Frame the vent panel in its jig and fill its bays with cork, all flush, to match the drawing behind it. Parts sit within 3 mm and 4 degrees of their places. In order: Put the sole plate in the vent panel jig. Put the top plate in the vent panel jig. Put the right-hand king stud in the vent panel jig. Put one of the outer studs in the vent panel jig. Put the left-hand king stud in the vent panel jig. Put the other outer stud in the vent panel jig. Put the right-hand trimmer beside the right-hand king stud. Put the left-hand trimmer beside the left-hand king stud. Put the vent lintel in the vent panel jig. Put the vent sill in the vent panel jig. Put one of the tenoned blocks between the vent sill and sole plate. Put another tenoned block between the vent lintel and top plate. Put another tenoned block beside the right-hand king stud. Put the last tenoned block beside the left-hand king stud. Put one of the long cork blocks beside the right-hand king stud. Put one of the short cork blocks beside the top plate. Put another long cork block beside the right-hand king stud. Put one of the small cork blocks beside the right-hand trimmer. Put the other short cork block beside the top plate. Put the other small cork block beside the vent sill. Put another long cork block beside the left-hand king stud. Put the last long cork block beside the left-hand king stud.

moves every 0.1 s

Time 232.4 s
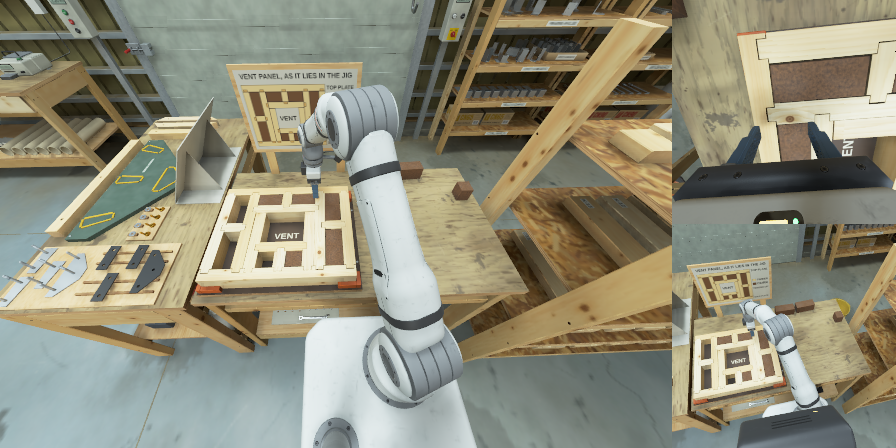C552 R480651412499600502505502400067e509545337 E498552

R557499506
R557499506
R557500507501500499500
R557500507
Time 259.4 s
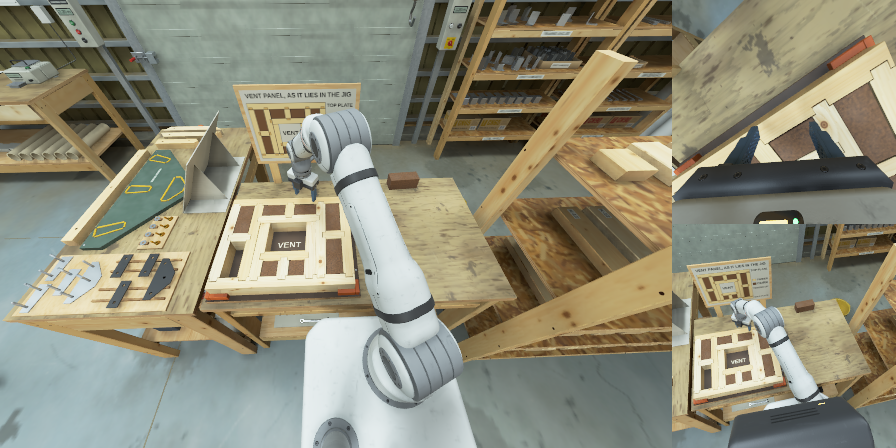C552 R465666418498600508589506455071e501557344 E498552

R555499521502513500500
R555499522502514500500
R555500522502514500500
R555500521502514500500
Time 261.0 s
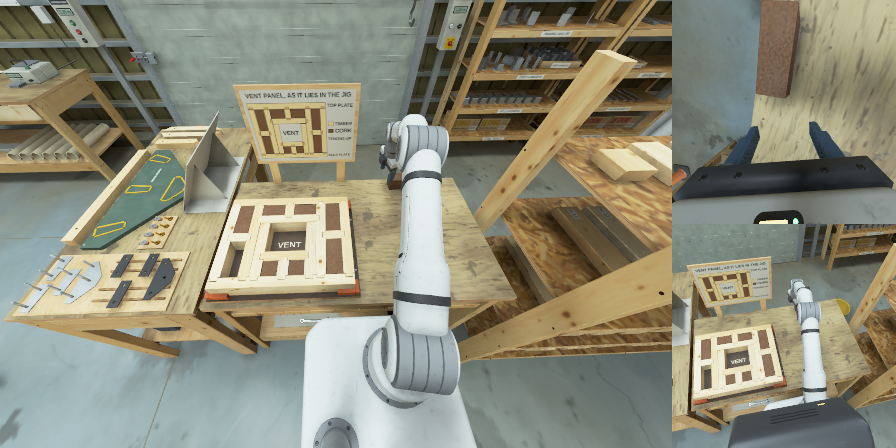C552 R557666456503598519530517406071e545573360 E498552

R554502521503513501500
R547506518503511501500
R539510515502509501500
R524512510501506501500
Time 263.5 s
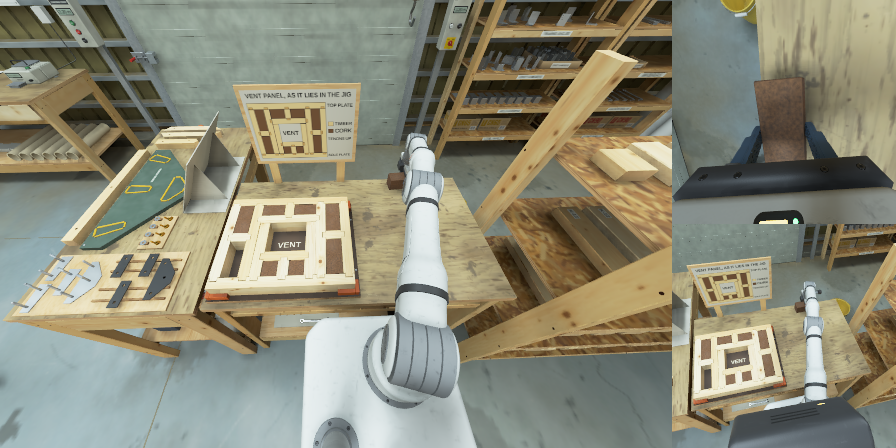C552 R580683468505597522512521403060e557607366 E498552

hold
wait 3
R498499494
R496498487
R495498481
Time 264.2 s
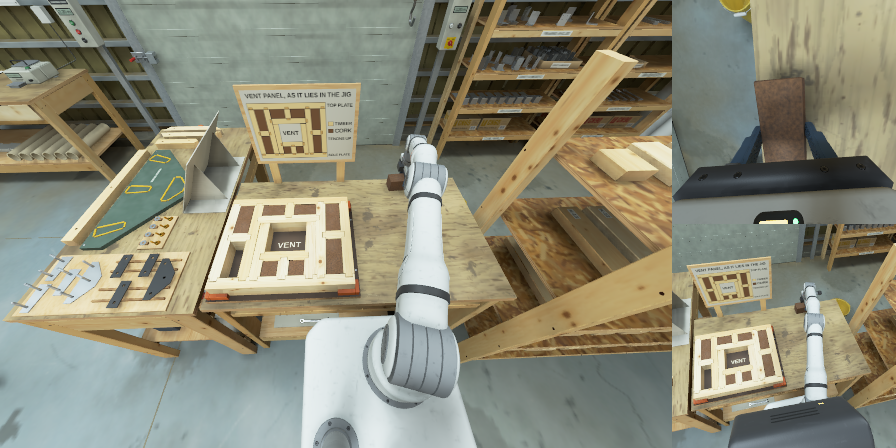C552 R579683465505597522512521403060e557600365 E498552

R494498480
R494499480
R494499480
R495500484
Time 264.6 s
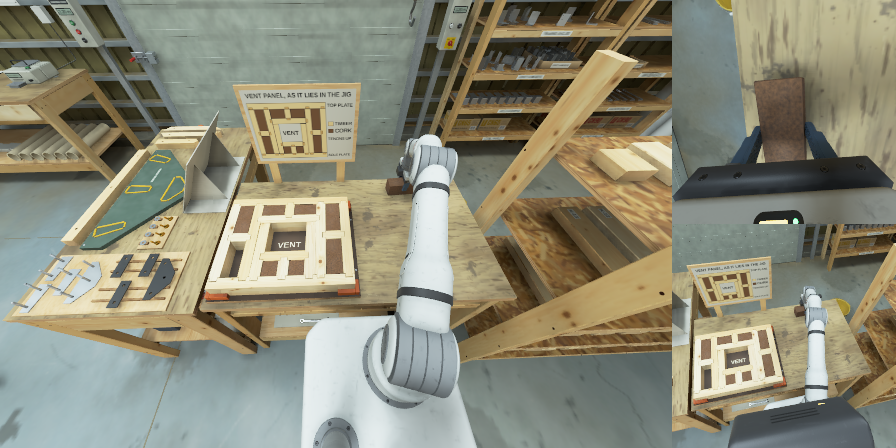C552 R577683458505597522512521403060e556586363 E498552

R497501489500500500510
R498501494500500500508
hold
hold
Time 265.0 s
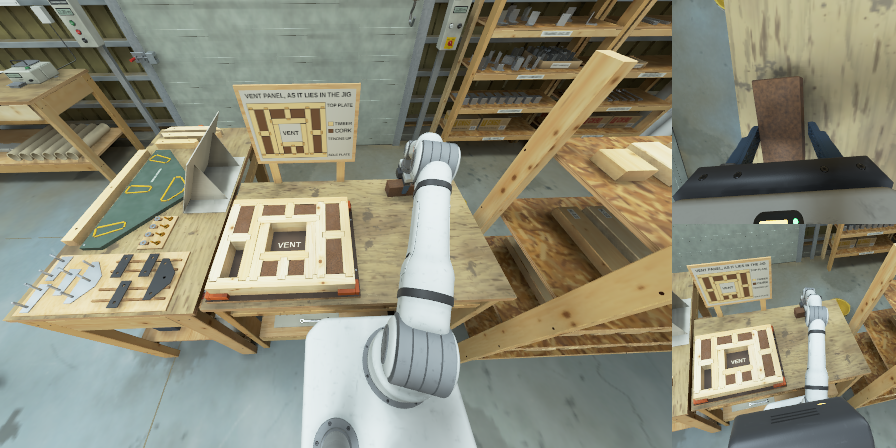C552 R576683455505597522512521403068e555582362 E498552

hold
hold
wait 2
R500499500496500501500
R500497501492500502500
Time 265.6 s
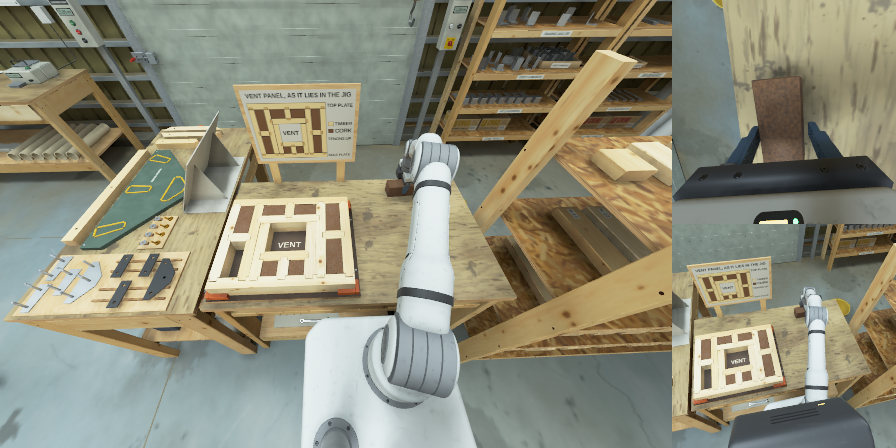C552 R576683455505598520512520403068e556583362 E498552

R501496502489500503500
R501496501488500503500
R501496500489500503500
R500496500492500502500
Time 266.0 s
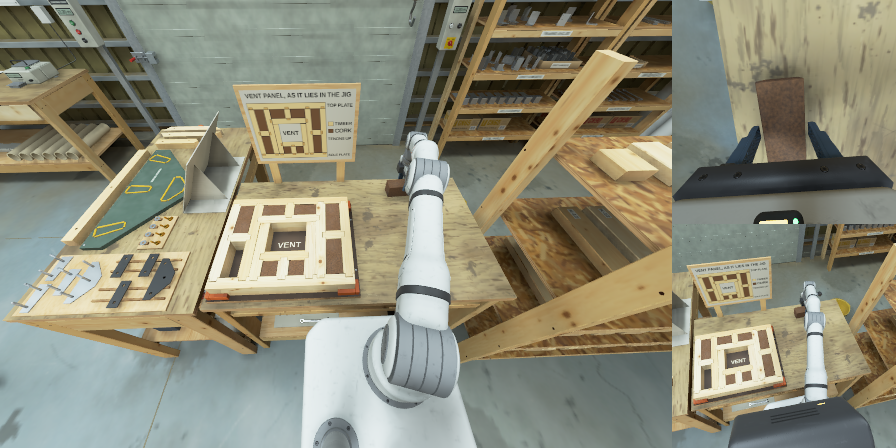C552 R576681455500600503511503401068e556596365 E498552

R500498499495500501500
hold
hold
R500500500500500500477
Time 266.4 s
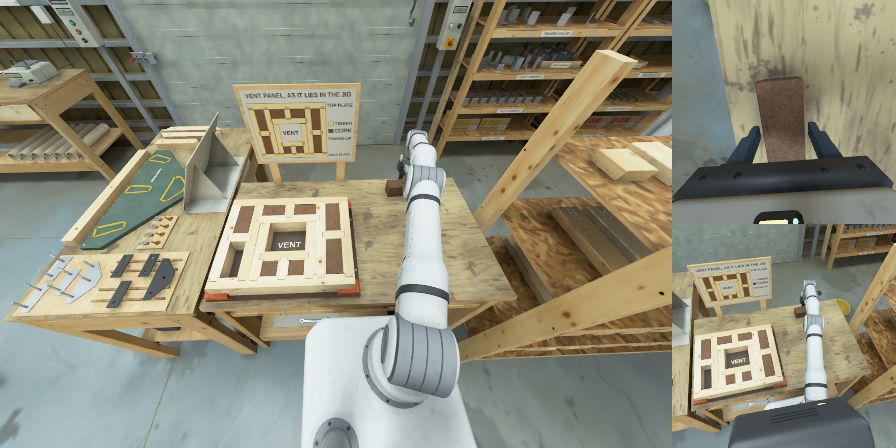C552 R576681455500600500511500401068e557602366 E498552

hold
hold
hold
hold
hold
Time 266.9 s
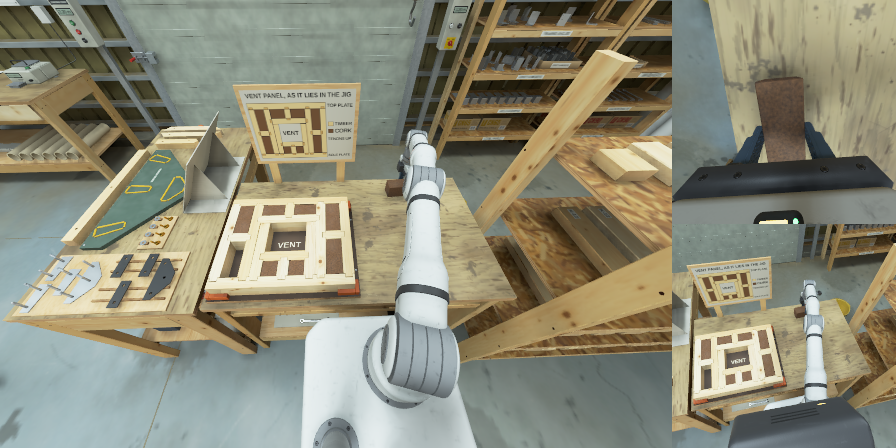C552 R576681455500600500511500401056e557603366 E498552

R500492500
R500482500
R500466500
R499455499
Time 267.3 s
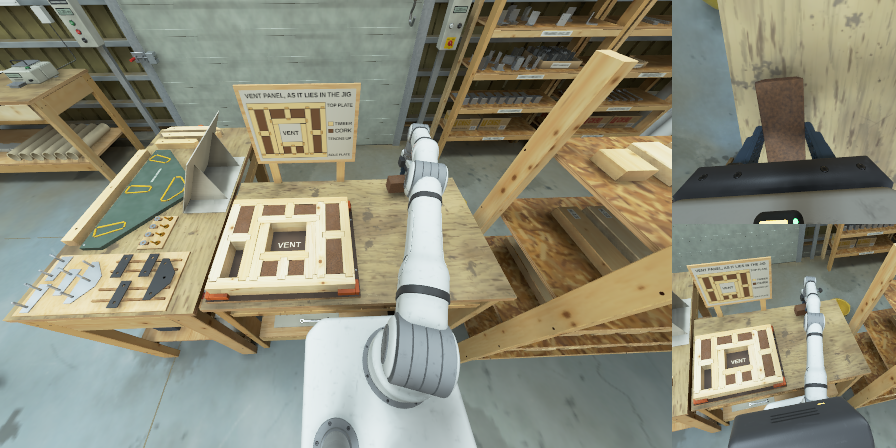C552 R576672455500600501511501401056e556599365 E498552

R494447495500499500500
R486449490500497500500
R472461482500493500500
R460477474500490500500
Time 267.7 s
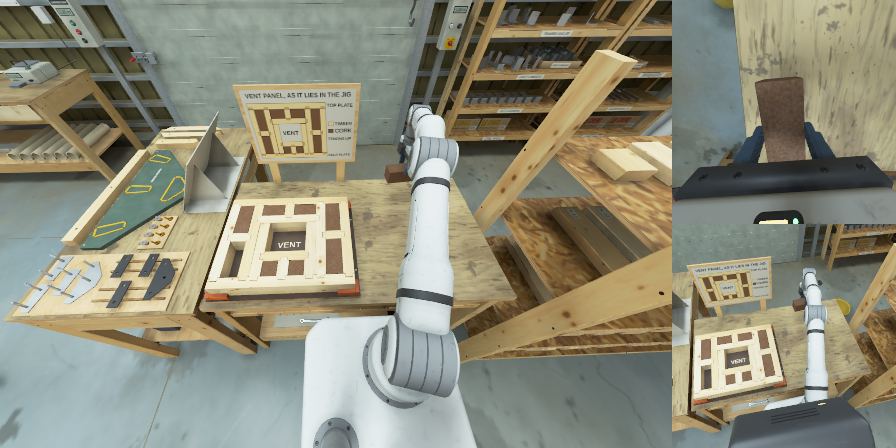C552 R570655451500600501516501401056e553579361 E498552

R453490470500488500500
R451495469500488500500
R451498469499488501500
R451499469499487501500
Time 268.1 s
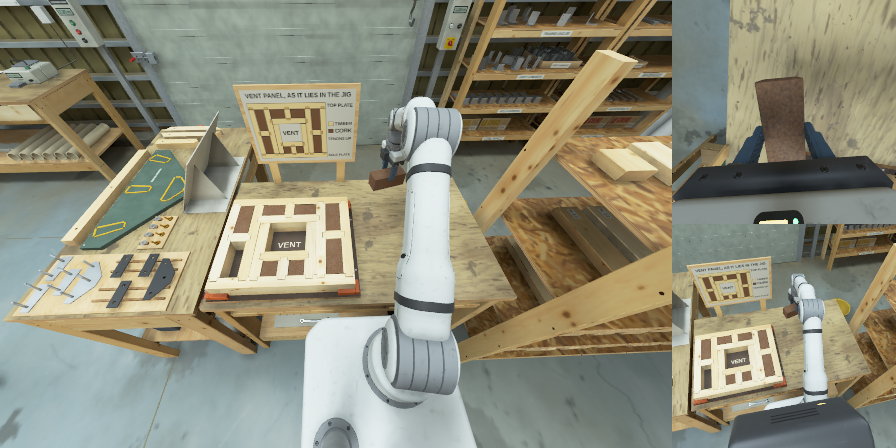C552 R549653437500600501534501406056e543559353 E498552

R451499469499487500500
R450499470500487500500
R450499470500488500500
R451499470500488500500
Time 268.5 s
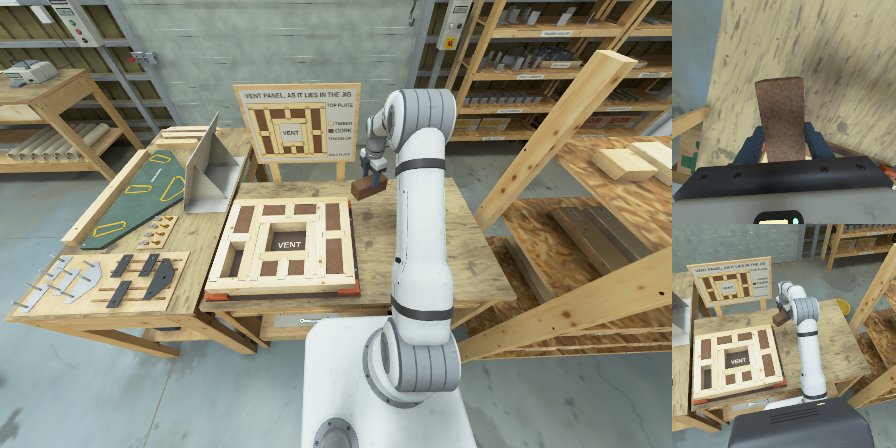C552 R529653425500600501551501414056e533548345 E498552

R451499470499488500500
R451499470499487501500
R451499469500487501500
R451499469500487500500
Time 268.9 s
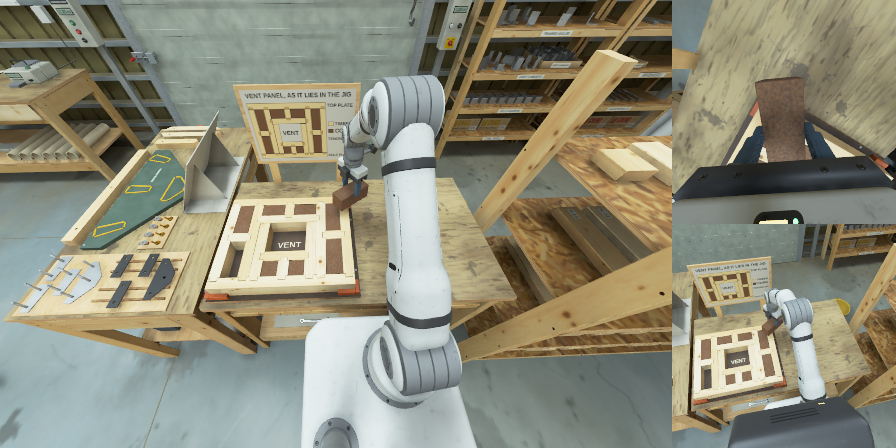C552 R509653412500600501565501424056e524542338 E498552

R451499470500488500500
R451500470499488500500
R451499470500488501500
R451499469500487501500
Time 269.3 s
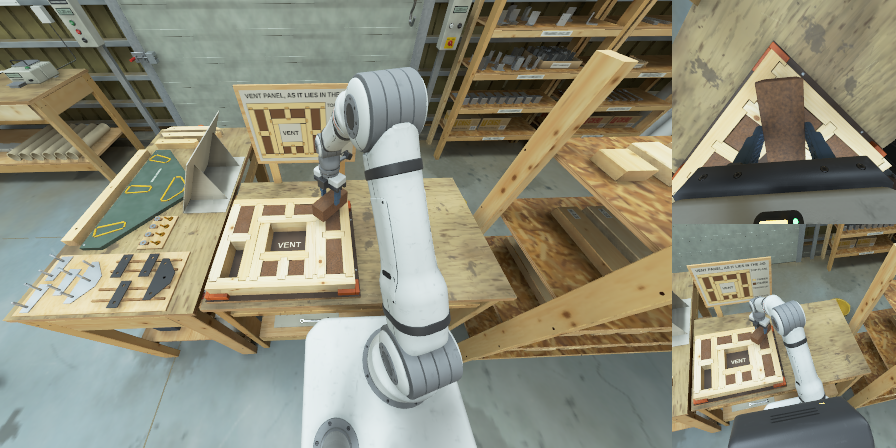C552 R489653400500600501577501437056e514537331 E498552

R451499470500487500500
R451500470499487500500
R450500470499488500500
R451499470500488501500
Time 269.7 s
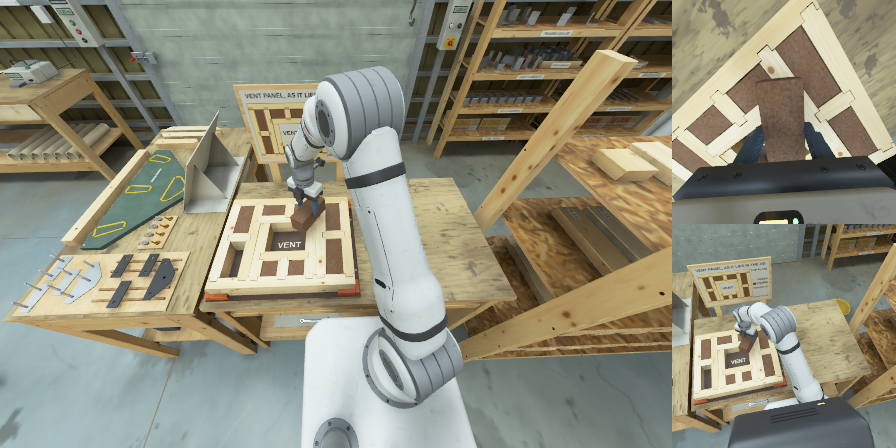C552 R469653387500600500587500451056e505536325 E498552

R451499470500488501500
R451499470500487500500
R451499470500487500500
R451500470500487500500
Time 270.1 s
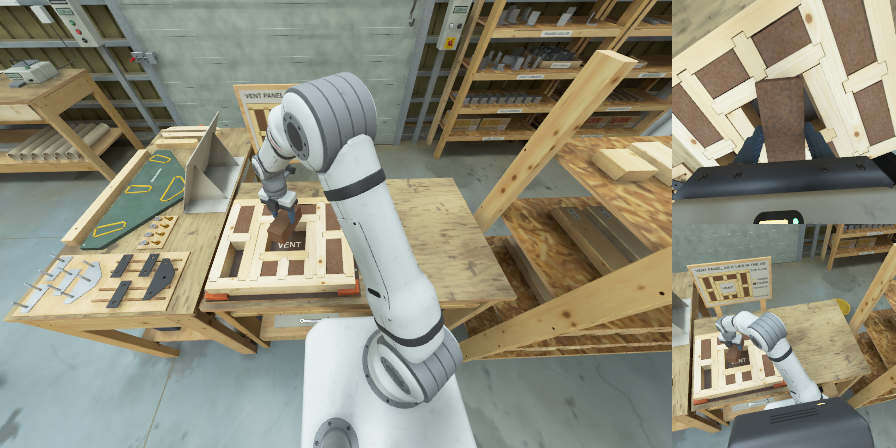C552 R449653375500600501595500468056e496536319 E498552

R451500470499488501500
R451500470499488501500
R451499470500488500500
R451499470500487500500
